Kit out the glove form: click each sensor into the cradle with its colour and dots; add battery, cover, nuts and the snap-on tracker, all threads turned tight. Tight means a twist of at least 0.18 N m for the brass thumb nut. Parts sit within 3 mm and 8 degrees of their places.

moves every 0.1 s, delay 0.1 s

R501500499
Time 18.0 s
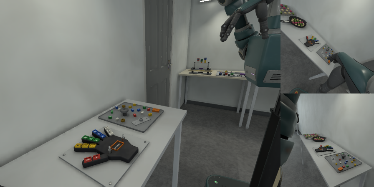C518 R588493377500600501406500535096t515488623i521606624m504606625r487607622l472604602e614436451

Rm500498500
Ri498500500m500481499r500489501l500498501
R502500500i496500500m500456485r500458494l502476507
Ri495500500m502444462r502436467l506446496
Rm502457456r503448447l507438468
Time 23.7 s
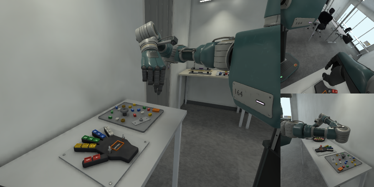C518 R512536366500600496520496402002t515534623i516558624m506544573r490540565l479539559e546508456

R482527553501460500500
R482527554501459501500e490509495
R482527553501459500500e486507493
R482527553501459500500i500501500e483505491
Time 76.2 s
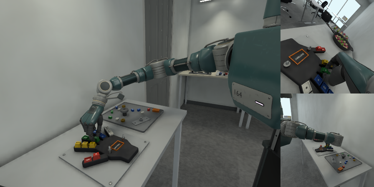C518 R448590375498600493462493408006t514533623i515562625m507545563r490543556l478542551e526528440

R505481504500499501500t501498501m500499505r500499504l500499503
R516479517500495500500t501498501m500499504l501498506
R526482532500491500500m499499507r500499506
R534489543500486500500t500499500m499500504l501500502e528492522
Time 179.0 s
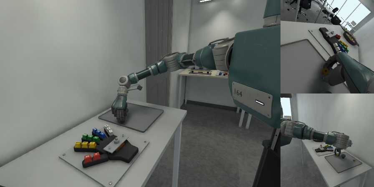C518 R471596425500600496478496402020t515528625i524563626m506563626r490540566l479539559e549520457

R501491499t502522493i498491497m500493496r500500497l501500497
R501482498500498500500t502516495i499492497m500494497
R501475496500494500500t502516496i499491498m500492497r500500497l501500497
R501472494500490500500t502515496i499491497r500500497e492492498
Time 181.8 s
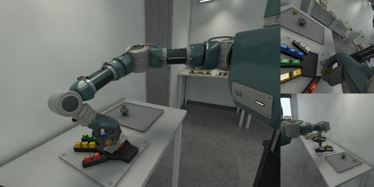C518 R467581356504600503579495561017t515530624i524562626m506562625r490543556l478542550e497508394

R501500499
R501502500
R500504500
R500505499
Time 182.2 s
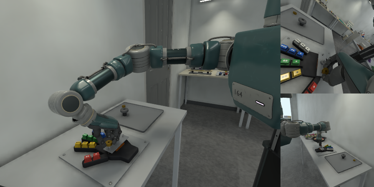C518 R467581356503600503579496561017t515530624i524562626m506562625r490543556l478542550e497508394

R501506499
R502506499
R502506499500502500500t502518494i498491497
R502506499500514500500t502521493i498490497m500492497
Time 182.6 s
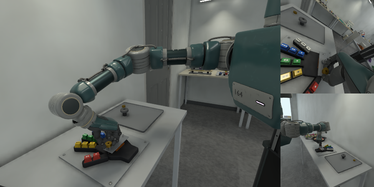C518 R467583356503600503579496561017t515529624i524561625m506562625r490543556l478542550e497509394

R502506499500528500500t502523492
R501504500500542500500i498489496m499491496e503510513
R501500499500551500500m499490496e506507522
R502500499500555500500t504521493
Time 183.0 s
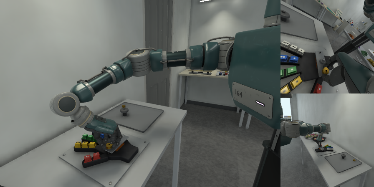C518 R467584356504600502596496528017t514531624i524562626m507563625r490543556l478542550e498513397

R502500499500556500500e514505540
R502500498500556501500
R502500498500556501500e523501549
R501500499499556500500
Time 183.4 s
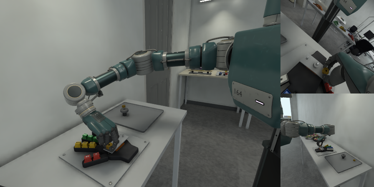C518 R467585356504600500586497449016t514530624i525561625m506562625r490543556l478542550e504515413

R501500499499556500500e530495547
R501500498499556501500
R501500498499554501500e527483534
R501500498499544501500
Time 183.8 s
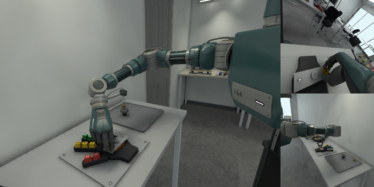C518 R467585356502600498520498402016t515530624i525561625m506562625r490543556l478542550e515512433

R501500498500533501500
R501500497500527500500
R500500497499526500500e499471496
R501500497499524501500e498470494
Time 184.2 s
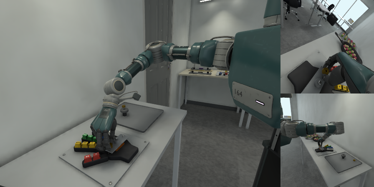C518 R467585356500600497470497405016t514530624i525561625m506562625r490543556l478542550e521503439

R501500497500521501500t505522493m500492497e499483496
R501501497500519500500e501503501
R501500498500519500500
R501500498501520500500
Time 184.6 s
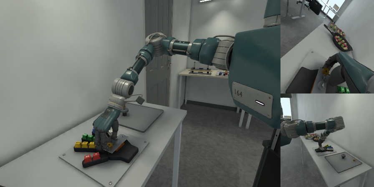C518 R467585356498600497440497420016t514529624i524560625m506561625r490543556l478542550e521496437

R501501498501523500500t507523492
R501501498501532500500
R501501499501542500500e491524493
R500501498500549501500
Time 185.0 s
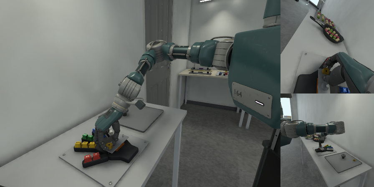C518 R467585356498600498414497449016t514530624i524560625m506562625r490543556l478542550e522505440

R500500498501553501500e474517470
R500500498501556500500
R500501498501557500500e470517455
R500500499501557500500
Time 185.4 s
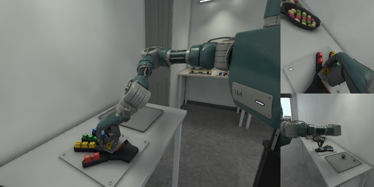C518 R467585356497600500403497523016t515530624i525561625m506562625r490543556l478542550e512512428

R500500499501556500500e477511454
R500501498501550500500e480495458
R500500498501540499500t506520494e485486466
R500499498501525499500t503509498i499495499m500496499e491486478
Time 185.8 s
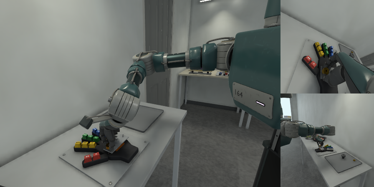C518 R467585356497600502448497585016t514530624i525561625m506562625r490543556l478542550e502516410

R500499499501511500500t500499500i499500500m500499500e495489487
R500498499t500499500i500501500m500501500
Rt501498500i500502500m500501500
Rt501498500i500502500m500502500
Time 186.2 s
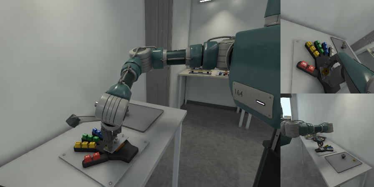C518 R467584356498600503469496595019t514528624i524562626m506563626r490543556l478542550e500511404

Rt501497500i500504500m500503500
Rt501495500i500507500m500507499r500498504l500498504
Rt500497500l500499503
Rt500498500i499504500m500503500r500498507l501498506
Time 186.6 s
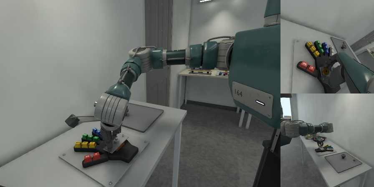C518 R467584356498600504469496595027t515525624i525566625m506567625r490543556l478541551e500511404

Rr500500504l501499502
Rr500500503l501498503
Rr500500502l501499503e502511504
Re503520505
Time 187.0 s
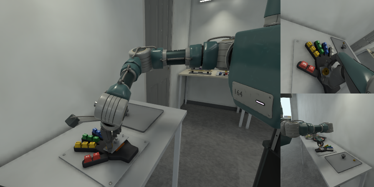C518 R467584356498600504469496595032t515523624i524570626m506570625r490541562l479539556e500511404

Rr499500502l500500502
hold
Rr500500502l500501501
Rr500499501
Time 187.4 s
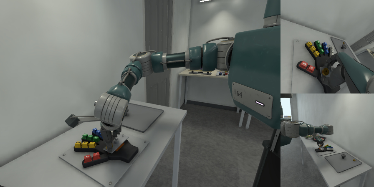C518 R467584356498600504469496595032t515523624i524570626m506570625r490541565l479539559e501516406

hold
hold
R501496500497486498500e503484512
R501493501495471497500e508477525
R502491501494457496500e514478535
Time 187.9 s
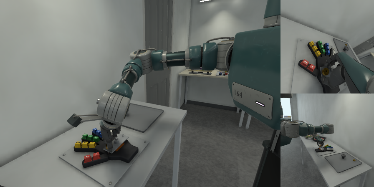C518 R467583356500600501456499590032t515523624i524570626m506570625r490540566l479539559e501513407

R501493499495448496500e520488542
R500495498497444497500e524492543
R500497498499443499500e525494538
R500499498500443500500
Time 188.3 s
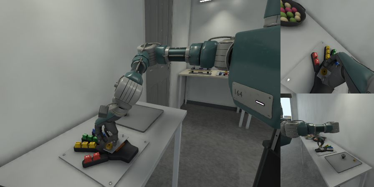C518 R467581356507600497410507544032t515523624i524570626m506570625r490540566l479539559e509506424

R500499498500444501500e524493529
R501499498499451501500
R500499498499457501500e513489514
R500500498499461500500
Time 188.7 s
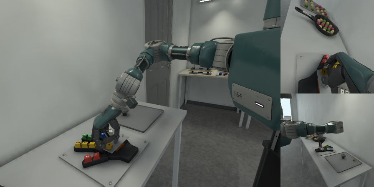C518 R467581356507600503409508459032t515523624i524570626m506570625r490540566l479539559e518503436

R500500498500464500500
R500500499500467500500
R500499499499468500500
R501500499500467500500e498510499
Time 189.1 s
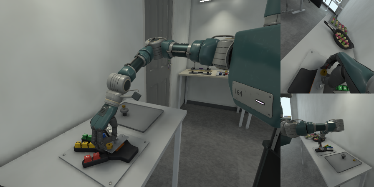C518 R467581356505600506442508419032t515523624i524570626m506570625r490540566l479539559e520499437

R502500499500465500500
R502499498500464500500
R502499499500460500500e489517489
R502500499500452500500
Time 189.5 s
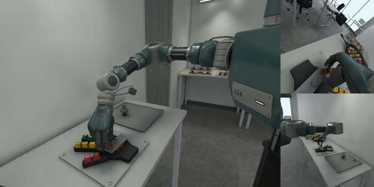C518 R467581356503600507483507402032t515523624i524570626m506570625r490540566l479539559e518506436

R502500499500445500500
R502500499500443500500e476510465
R502499499500443500500
R502499499500442500500e477500458
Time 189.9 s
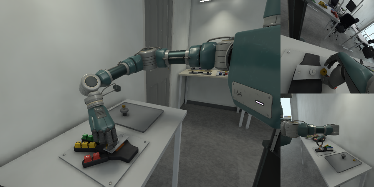C518 R467581356497600506564506424032t515523624i524570626m506570625r490540566l479539559e510512425

R502501500500442499500
R500504501500443497500
R500507501500447494500t500505500i500495500m500495500e485505457
R500508500502456493500e489501461
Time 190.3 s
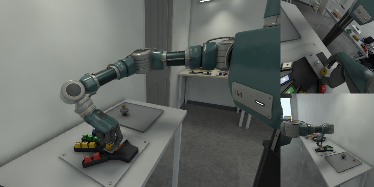C518 R467582356498600500600502497032t515523624i524570626m506570625r490540566l479539559e501513408

R500506500502469495500t500505500i500494500m500495500
R500503500502485498500t500504500i500494500m500495500
Rt500504500i500494500m500495500
Rt500499500i500499500m500495500
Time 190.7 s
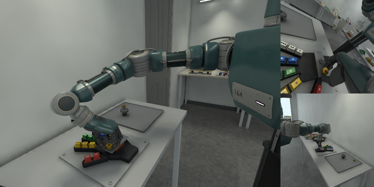C518 R467584356505600502594495534021t515528625i524564626m506563626r490540566l479539559e498513396

Rt501501499i500498499m500499499
Rt502509498i499494498m500497498r500500499l500500499
R500500499500502501500t502516496i499491498m500494497r500500497l500500497
R501499499500513501500t502517495i499491497m500493497
R501499499500526500500t502515496i498491497r500500497
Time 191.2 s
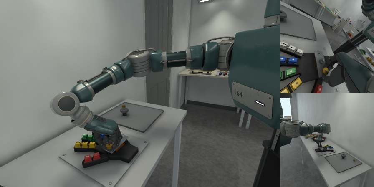C518 R467584356504600502594495532018t515529624i524563626m506562625r490540565l479539558e498513396

R501500499500540500500t502515496i498490497m500493497r500500497l501501498e506505520
R501500499500550500500t502516495l501501498
R501499499500555501500t503518495i498489497m500492497r500500497l501501498
R501500499500556500500t503519494m500491497r500501497l500500498e521503547
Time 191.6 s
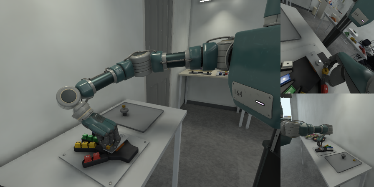C518 R467584356504600501598496478017t514530624i525562626m506561625r490540561l479540555e501515406

R501500499500556500500t503521493i497488496m500491496l500500498
R501500499500556501500r500501497l500500498e528496548
R501500499500556501500l500501498
R501500499499555501500r500501498e530489539
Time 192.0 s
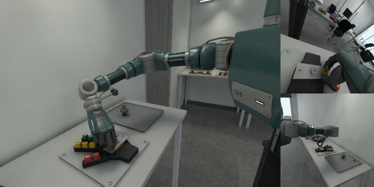C518 R467585356503600499558497419016t514530624i524562626m506561625r490541558l479540553e511515426

R501500499499547501500
R501500498499538500500e514479517
R501500498500534500500t504521493r500502499l500500499
R501500498500530500500e502468500
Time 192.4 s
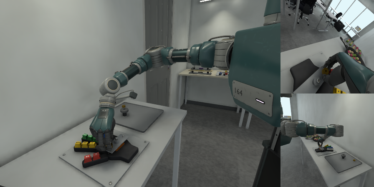C518 R467585356501600497482497402016t514530624i524562626m506561625r490542556l478541552e520509438

R501500497500525501500
R501500497500521500500e497477494
R502500497500520500500e501497501
R502500498500520500500
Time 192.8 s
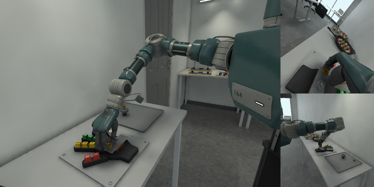C518 R467585356499600497446497416017t513529624i524561626m506561625r490543556l478541551e520496437

R502500498501521500500
R501500498501527500500t507522493
R501500498501535500500
R501500499501541501500e491522493
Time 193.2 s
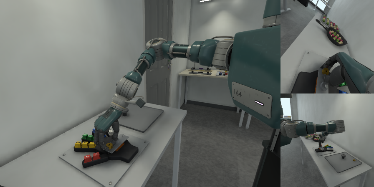C518 R467585356498600498421497438016t512530624i524561626m506561625r490543556l478541551e522502440

R501500498501548501500
R501500498500554500500e474517470
R500500498500556500500
R500500498501557500500e470517456
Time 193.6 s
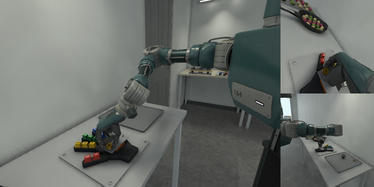C518 R467585356497600499400497502016t514530624i524562626m506561625r490543556l478541551e516511433

R501500499502557500500
R501500499502555499500e477511455
R501500499501547499500e481495460
R501500499501535500500t504515496i499491498m499494498e486484470
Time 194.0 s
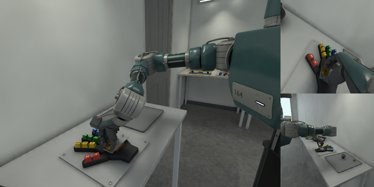C518 R467585356497600502427497568016t514530624i524562626m506561625r490543556l478541551e505517415

R501499499501520500500t501505499i500498499m500498499e492486482
Rt500499500i500501500m500501500
Rt500499500i499501500m501501500
R501499499501500499500t500498500i499502500m500502500
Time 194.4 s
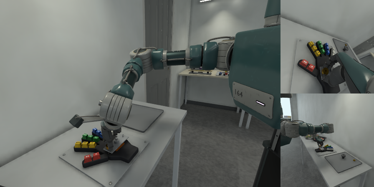C518 R467584356498600503462496592019t514529624i525563626m506562625r490543556l478541551e501512407

Rt501498500i500503500m500503500
Rt501494500i500508500m500507500r500499502l500499501
Rt501495500i500507499m500507500r500498504l500499503
Rt500497500i500504499m500505500r500496505l501498506
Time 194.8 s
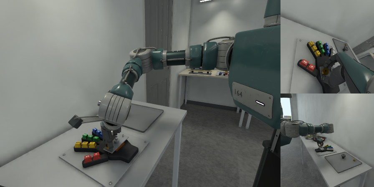C518 R467584356499600504461496592025t514526624i524567626m506566625r490543556l478541551e501512406

R501500499r500498506
Rt500501500l501500503
Rl500500502
Rr500500502l500500502
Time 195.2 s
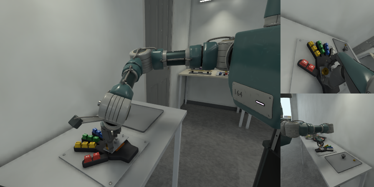C518 R467584356499600504462496592033t515523624i524571625m506570625r490540562l479539557e501512406

Rr500500502
Rr500500502l500500502
R501498499499497500500r500500502
R500495499497484499500e505490515
R500492500495469497500e510483527
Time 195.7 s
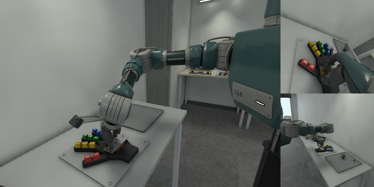C518 R467584356499600502457497590032t515523624i524571625m506570625r490540566l478539559e501512407

R500492501495454495500l501500500e517482538
R500493500496445495500e523484544
R500496498498441498500e525487541
R501498497499441500500e526491537
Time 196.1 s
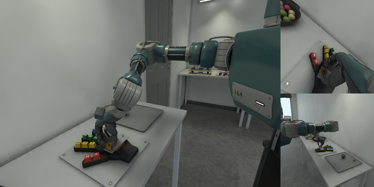C518 R467581356507600498409507541032t515523624i524571625m506570625r490540566l479539559e507505421

R501499497499442500500
R501500498499445500500e521490524
R500499498499454501500e514483514
R500499498500463500500
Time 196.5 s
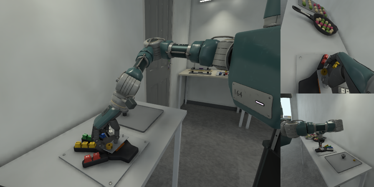C518 R467581356507600503408508461032t515523624i524571625m506570625r490540566l479539559e517500435

R501500498500468500500
R501499499499469500500
R501499500499470500500e499495498
R500499499500471501500
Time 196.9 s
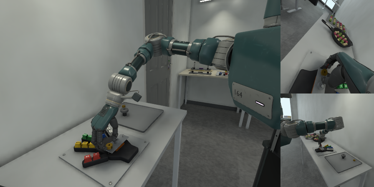C518 R467581356506600505437508423032t515523624i524571625m506570625r490540566l479539559e519495436

R501500498500471501500
R502500499500469500500
R502500500500463500500
R502500499500457500500e488523488
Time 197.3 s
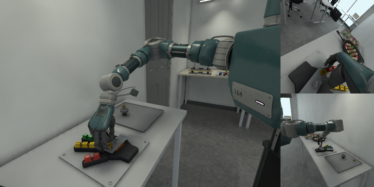C518 R467581356503600507477507403032t515523624i524571625m506570625r490540566l479539559e518500436

R502500498500452500500
R502499498501446501500e478514471
R502500499501442500500
R502499499500440500500e475507459
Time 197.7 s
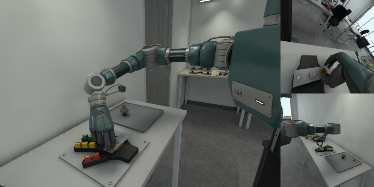C518 R467581356497600507549507413032t515523624i524571625m506570625r490540566l479539559e512509428

R502500500500440500500
R502499501501440500500e481499459
R501501501501440499500e484496459
R500504501501440496500
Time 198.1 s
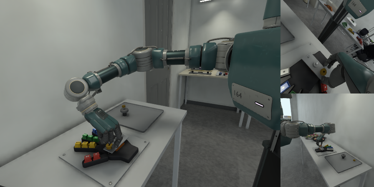C518 R467581356495600502596506472032t515523624i524571625m506570625r490540566l479539559e502511411

R499506500502444494500t500505500i500496500m500496500e489501461
R500508500504453494500e492500467
R500506500504468496500t500505500m500496500e495500477
R500503500502484499500t500505500i500496500m500496500e497500488
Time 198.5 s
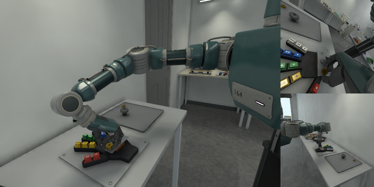C518 R467584356503600502584496555025t515527625i524567625m506567625r490540566l479539559e498510396

Rt500500499m500496501
Rt500499499i500496500m500496500
Rt500499500i500496500m500495500
Ri500496500m500500499
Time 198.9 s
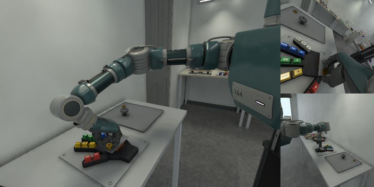C518 R467584356503600503579496561021t514527624i524563625m506563626r490540566l479539559e497510394

R501500499501502500500t501499500i499496500
R501500499500513500500t501507498i499498499m500496498r500500499
R501500498500526500500t502514496i498495498m500492497r500500497l500500497
R500500499500540500500t501513497i499495498m500492498e502509510
R501500499500550500500t501512497i499494498r500500497
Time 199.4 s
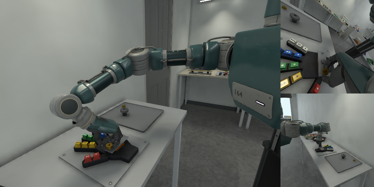C518 R467584356504600503589495545019t515528624i524562625m506563625r490540565l479539559e498512395

R501499499500555501500t501513497i499493498m499491497r500500497l501500498
R501499499500556501500t501515495i498492497m499490496l501501498e512506539
R501500499500555500500t501516495i498491497r500500497l501501498
R501500499500555500500t501518495m500490496r500500497l500500498e521499546
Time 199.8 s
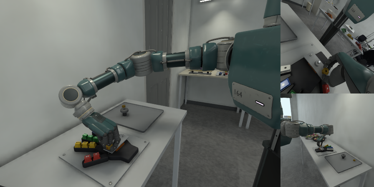C518 R467585356504600500598496479018t515529624i524561625m506562625r491540562l479539556e502515408

R500500499500556500500t501519494m500489496l500500498
R500500499500556501500r499501497l500500498e530494547
R500500499500556501500l500501498
R500500499499554501500
